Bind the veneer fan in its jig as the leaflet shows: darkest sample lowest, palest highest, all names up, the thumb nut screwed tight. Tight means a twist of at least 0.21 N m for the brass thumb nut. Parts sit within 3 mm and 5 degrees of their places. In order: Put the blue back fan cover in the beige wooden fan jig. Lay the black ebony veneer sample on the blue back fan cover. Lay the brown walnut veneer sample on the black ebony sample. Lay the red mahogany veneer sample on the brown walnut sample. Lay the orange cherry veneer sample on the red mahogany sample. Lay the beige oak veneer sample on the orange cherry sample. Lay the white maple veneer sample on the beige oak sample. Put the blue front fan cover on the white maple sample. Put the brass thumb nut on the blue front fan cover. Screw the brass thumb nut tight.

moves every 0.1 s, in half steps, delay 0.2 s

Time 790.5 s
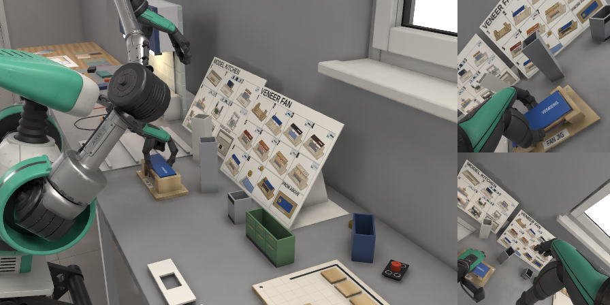C522 R458572573500600499590500544096t515488623i521606624m504606625r487607622l472604602e456569493 L447655607498600506409501458044t515483624i523424625m506424625r490457556l478458551e355604644

L501512502485500495500
L499510503487500494500
Lt502471492
L500502500
hold
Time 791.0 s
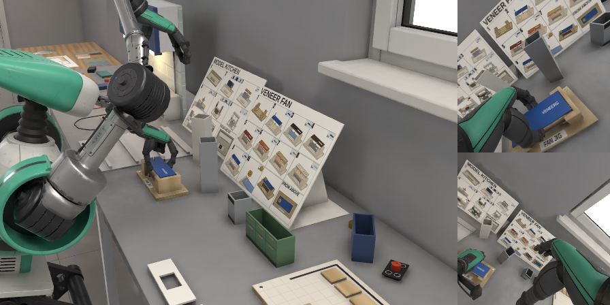C522 R457572573500600499590500544096t515488623i521606624m504606625r487607622l472604602e456569493 L447656608501600499409501458044t515483624i523424625m507424625r490457556l478458551e352607645

hold
Li500514498
Lt502471493m499514496
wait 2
Lt501485498i499507499m500507499
L500504500t500499500i499500500m501500500
Lt500501500i500499500m500499500
L500502500t500501500i500498500m500498500
L500500500t500501500i500498500m500498500
L500496500t500502500i500497500m500497500
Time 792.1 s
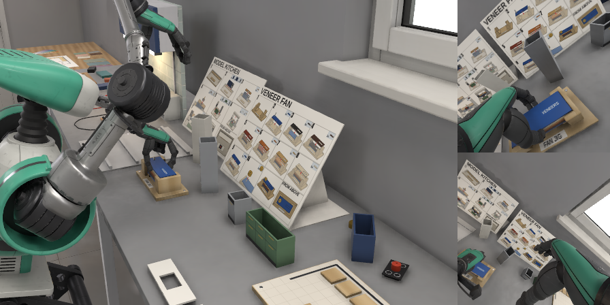C522 R458572573500600499590500544096t515488623i521606624m504606625r487607622l472604602e456569493 L447656608502600499409501458046t515485624i524423625m507423625r490457556l478458551e352607645

L500488500t500508500i500493500m500492500r500500503l500501503
L500478500t500507500i500494500m500495500r500501504
L500466500t500504500r500502507l501502506
L500452500500496500500l501501503
L502432510501482502500t500499500r500500504l500500503e512480498
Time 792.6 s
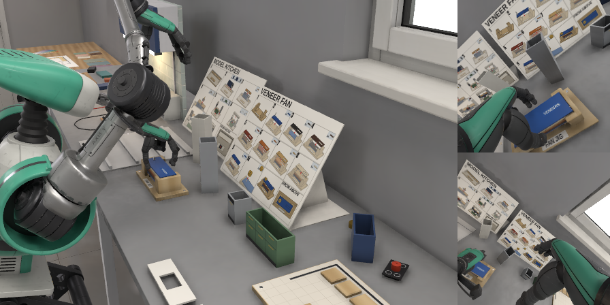C522 R458572573500600499590500544096t515488623i521606624m504606625r487607622l472604602e456569493 L447654608501600499409501458062t515492625i524416626m506416625r490458559l478459553e352607645

L503412526501466502500r500500502l500500502e519466493
L505404547501452502500r500500502e522458490
L506402564501444502500r500500502
L506414581501440504500r500500502l501500501
L509426593503440503500
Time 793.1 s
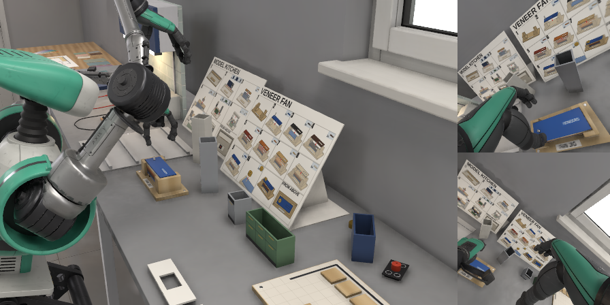C522 R458572573500600499590500544096t515488623i521606624m504606625r487607622l472604602e456569493 L448635614501600499423500436061t515491624i524415625m506416625r490459564l478460558e354600643

L509444599503442501500r500501501
L508460597503448501500l500501501
L504478581503458501500
L503488561503472501500e516498498
L502496533503486501500
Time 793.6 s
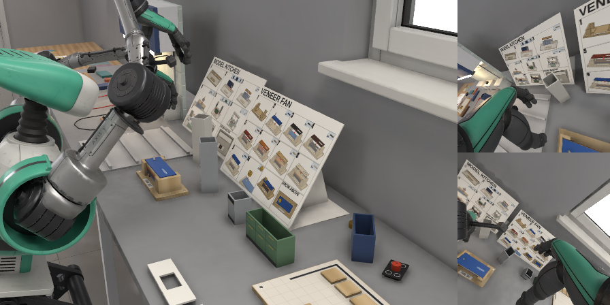C522 R458572573500600499590500544096t515488623i521606624m504606625r487607622l472604602e456569493 L449619637500600499461499408061t515491624i524415625m506416625r490460566l479461559e360592640

hold
L501500502502498499500
hold
hold
B501498498
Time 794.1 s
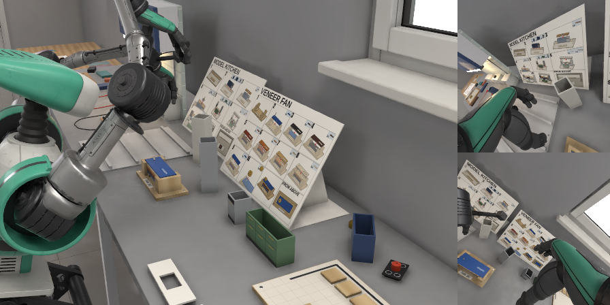C522 R458572573500600499590500544096t515488623i521606624m504606625r487607622l472604602e456569493 L449619643500600500470500405061t515491624i524415625m506416625r490460566l478461560e362592640

B503491492
B505480483
B508468473
B511458464
B513450456
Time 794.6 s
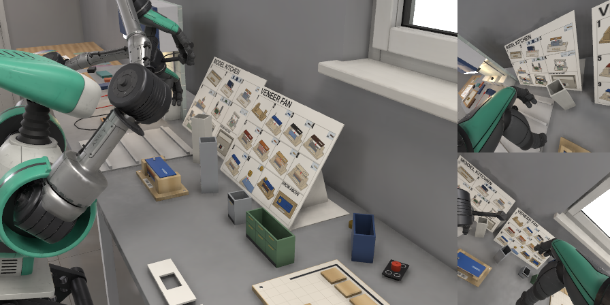C522 R462572568500600498591500541096t515488623i521606624m504606625r487607622l472604602e458569489 L456619637501600499467499405061t515491624i524415625m506416625r490460566l478461560e367592637

B514443449
L499498498 B515436444
B515432441
B516429439
B516429438
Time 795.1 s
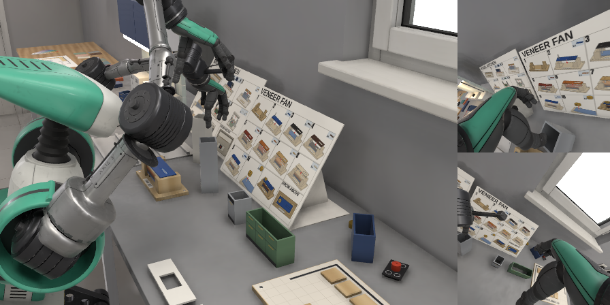C522 R487572528500600499597500525096t515488623i521606624m504606625r487607622l472604602e469569454 L493619597500600499452500412061t515491624i524415625m506416625r490460566l478461560e402592615

B516431440
B515435443
B515440448
B513446453
B511455461
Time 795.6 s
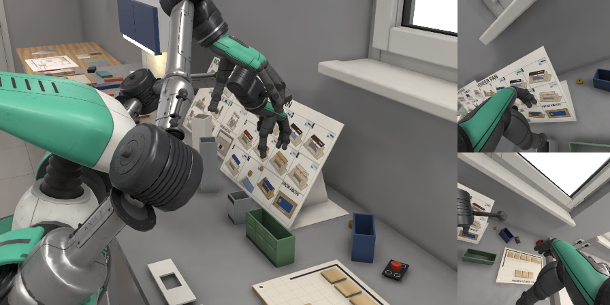C522 R508572473499600499600501505096t515488623i521606624m504606625r487607622l472604602e475569405 L528619540500600500435500424061t515491624i524415625m506416625r490460566l478461560e443592576

B509465469
B507476479
B504487488
hold
hold
